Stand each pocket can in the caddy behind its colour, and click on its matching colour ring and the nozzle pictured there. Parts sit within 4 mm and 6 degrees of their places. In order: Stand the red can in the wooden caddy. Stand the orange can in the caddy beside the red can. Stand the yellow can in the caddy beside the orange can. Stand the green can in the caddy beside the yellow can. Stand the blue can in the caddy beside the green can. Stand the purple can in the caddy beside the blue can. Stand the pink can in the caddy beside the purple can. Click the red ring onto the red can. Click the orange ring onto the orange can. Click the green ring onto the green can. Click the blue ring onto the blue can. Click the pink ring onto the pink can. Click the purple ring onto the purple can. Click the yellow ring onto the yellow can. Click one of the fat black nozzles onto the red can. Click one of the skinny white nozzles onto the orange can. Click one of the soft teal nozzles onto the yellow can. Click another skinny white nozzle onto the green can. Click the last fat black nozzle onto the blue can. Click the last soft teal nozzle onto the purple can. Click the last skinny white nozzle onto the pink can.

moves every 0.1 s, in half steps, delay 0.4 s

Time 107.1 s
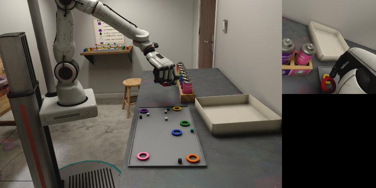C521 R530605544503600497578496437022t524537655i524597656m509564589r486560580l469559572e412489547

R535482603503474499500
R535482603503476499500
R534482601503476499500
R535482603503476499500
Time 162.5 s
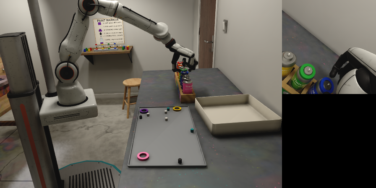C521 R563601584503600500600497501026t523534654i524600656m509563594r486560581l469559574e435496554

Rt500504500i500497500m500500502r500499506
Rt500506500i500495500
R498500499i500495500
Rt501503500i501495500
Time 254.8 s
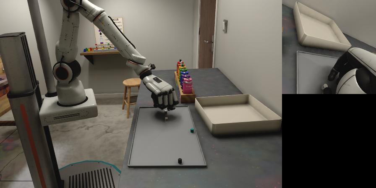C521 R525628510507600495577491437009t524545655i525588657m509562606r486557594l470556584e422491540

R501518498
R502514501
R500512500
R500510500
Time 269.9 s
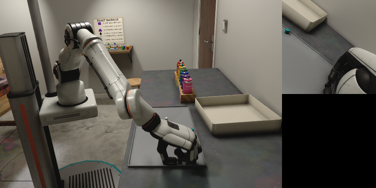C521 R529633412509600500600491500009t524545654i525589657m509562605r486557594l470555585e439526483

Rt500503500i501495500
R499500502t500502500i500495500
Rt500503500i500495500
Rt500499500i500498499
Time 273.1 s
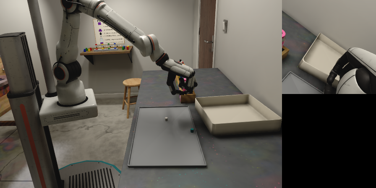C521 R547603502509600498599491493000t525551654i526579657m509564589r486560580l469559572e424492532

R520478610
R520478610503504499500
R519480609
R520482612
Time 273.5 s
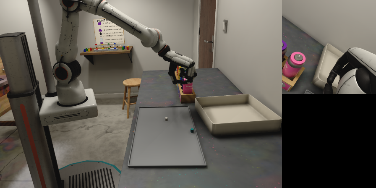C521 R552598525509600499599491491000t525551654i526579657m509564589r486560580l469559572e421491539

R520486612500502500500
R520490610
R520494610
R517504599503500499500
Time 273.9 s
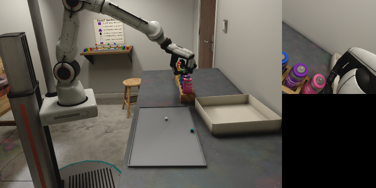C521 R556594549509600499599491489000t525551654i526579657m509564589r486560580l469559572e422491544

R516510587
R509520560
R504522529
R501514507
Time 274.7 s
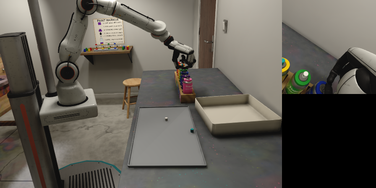C521 R563597584509600499599491487000t525551654i526579657m509564589r486560580l469559572e433495555

hold
R497498496
R496498494
hold
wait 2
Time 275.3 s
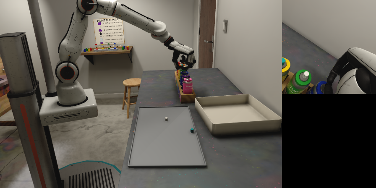C521 R563597584509600499599491487000t525551654i526579657m509564589r486560580l469559572e433496555

R499500502
R499504502
R499506502
R498506499
R498508499498502499500
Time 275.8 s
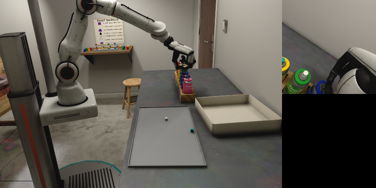C521 R563597584509600499599491488000t525551654i526579657m509564589r486560580l469559572e433495555

R498508499
R498508499500500500500
R498504499
hold
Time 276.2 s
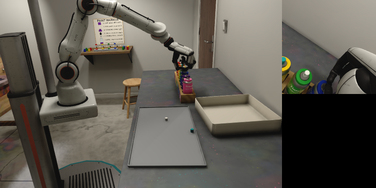C521 R563599584509600499599491488000t525551654i526579657m509564589r486560580l469559572e433496555

R498502499
hold
hold
Rt500503499i501497499
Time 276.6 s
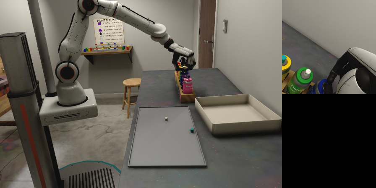C521 R563600584509600499599491487000t524551654i526579657m509564589r486560580l469559572e434496556

R496504498t500500501i500499500
Rt500499500i500501500
R498500499t500498500i499502500
R498496499t500498500i499502500
R498488499t501497500i500503500
R496480498
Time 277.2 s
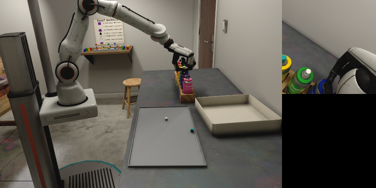C521 R563600584509600499599491487001t524550654i526580657m509564589r486560580l469559572e434496556

R496476498t500499500i500503500m500499505r500498503l500499502
R496480498t500501500m500499508r500497509l500499505
R495488497m500499508r500500507l500498505
Rm499500509r500499504l501498507
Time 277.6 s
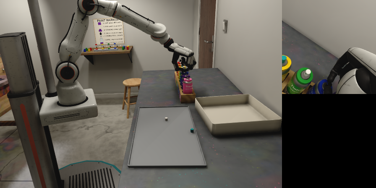C521 R563599584509600499599491487005t525547654i525583657m509564589r486560580l469559572e434496556

Rm499500508r500500503l501498506
Rm500500503l500500504
Rm500500503r500501504l501500503
Rt500502501i500497500m500499503r500499505l501499502
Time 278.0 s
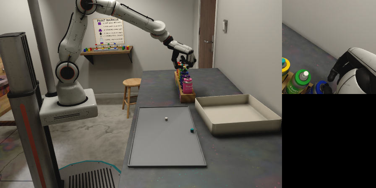C521 R563596584509600499599491487005t525547654i525585657m509563597r486559587l469557578e432495555

Rt499505501i500494500r500499504l501499502
hold
Rt500504500i501494500
R501498498t500504499i501494499
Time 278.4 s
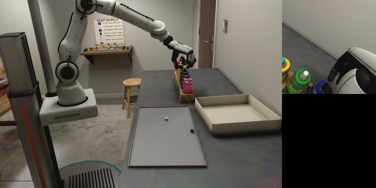C521 R563596584509600499599491487005t525548654i526586657m509562603r486558591l469556583e432495555

Ri500494499
R498500499t500504500i500496500
R496504498t500503500i500497500
R498508499t500504500
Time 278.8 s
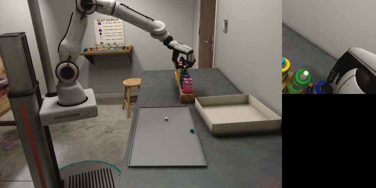C521 R563596584509600499599491487000t524553655i526579657m509561605r486557594l470555585e432495555

R498516499t501502498i501496498m500501500r500500499
R496526498t501506497i501493497m500501497r500501497l500501497
R496534498t503515491i504483490m500500496r500500496l501500496
R497540496t504525486i505476484m500500495r500500496l501501496
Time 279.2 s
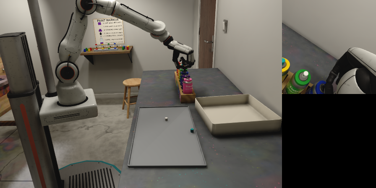C521 R563596584509600499599491487000t524557655i526575657m509561605r486557594l470555585e432495555

R495544496t505526485i506475483m500500495r500500496l501501496
R497546496t505525487i505476486m500500495r500500496
Ri505477486m500500496r500501496l501501497
Rm500500496r500501496l500501497
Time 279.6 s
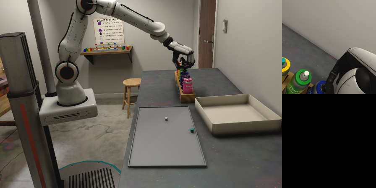C521 R563597584510599499599490487000t524557653i527574655m509562603r486558591l470556582e433495555

Rt500498504i499501504m500500509r500500508l500498507
hold
R495542496t500493504i498509504m500500505r499500504l500499503
R495530496t500488504i497516504m499501503r499500502l500500502
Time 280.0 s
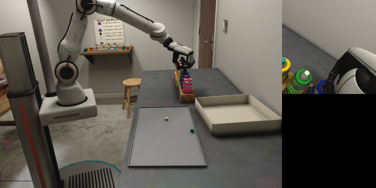C521 R563598584511599500599489487000t524558651i527572653m509562596r486558586l470557577e433496555

R497516496t501487504i497520504l500500501
R499502497i497521505r500500502
R497490496t500489505i498513503
R494476488t500490505i500499500
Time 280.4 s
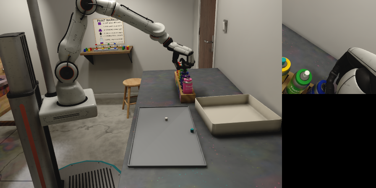C521 R563598584511599500599489487000t524557650i527574652m509562603r486557592l470556583e433496555

R493468477t500492504i501494499
R492470447t500499501
R490480415500502500500t500503499
R488494396500514500500i500498500
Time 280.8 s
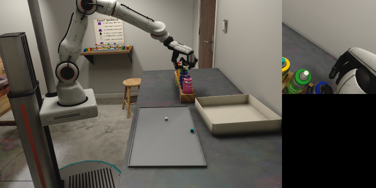C521 R563597584509600499599491487010t525548653i524595657m509562606r486557594l469555585e432495555

R486504391500526500500
R486512396500534500500
R489514404500536500500
R488516410497538501500t500501500
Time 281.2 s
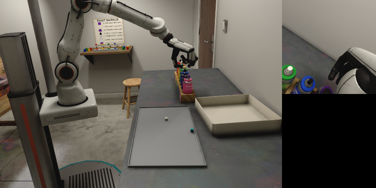C521 R561592570509600499598491485012t525543655i525590656m509562606r486557594l469555585e428493551

R489514417497538501500
R491514422497538501500
R493516423497538501500
R493518428497538501500
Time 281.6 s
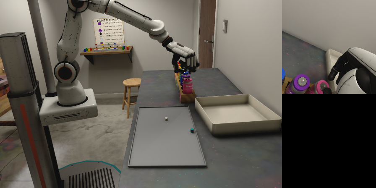C521 R559594551509600498593491465010t525544655i525589657m509562606r486557594l469555585e426492547

R490518429498540499500
R490516429498538499500
R492518429497538501500
R494518430497538501500
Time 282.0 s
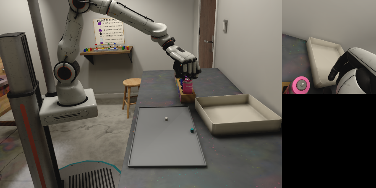C521 R557598532507600496578492438009t525545655i525589657m509562606r486557594l469555585e428493546

R492520429497538501500
R490520429498538499500
R490522424498538499500
R492522425497538501500
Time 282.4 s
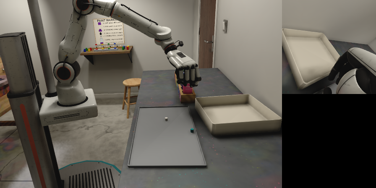C521 R555601518505600494560492420009t525545655i525589657m509562606r486557594l469555585e434495544

R492526421497538501500
R491528418498538499500
R488532410498538499500
R490538406497532501500
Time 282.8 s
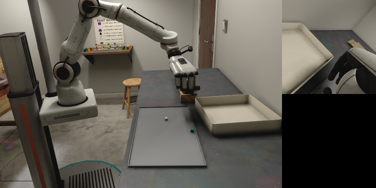C521 R553606502503600493536492407009t525545655i525589657m509562606r486557594l469555585e441499542

R488546405497526501500
R488552414498516499500
R489554426
R493546454
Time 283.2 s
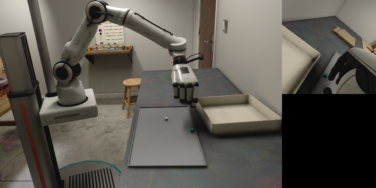C521 R551613481501600492504492400009t525545655i525589657m509562606r486557594l469555585e450505536

R496534480
R498516495
hold
R499496502
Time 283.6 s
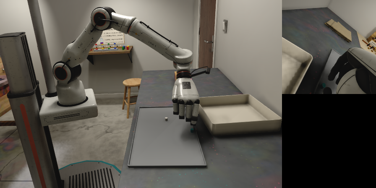C521 R549623465499600492494492400009t525545655i525589657m509562606r486557594l469555585e458513528

R498498504500500500500
hold
R497500501
R497506501
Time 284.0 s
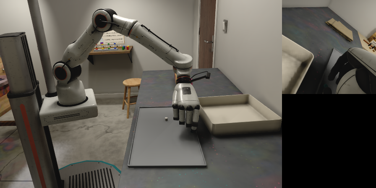C521 R548628462500600491495491401009t525545655i525589657m509562606r486557594l469555585e459515526

R497514501
R497516501
R498516499
R498512499
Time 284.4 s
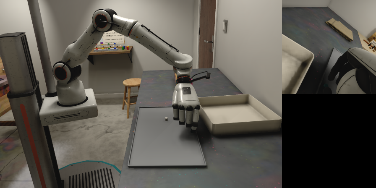C521 R548629462500600491495491401009t525545655i525589657m509562606r486557594l469555585e459515526

R497508501
hold
R497502501
Rt500499500
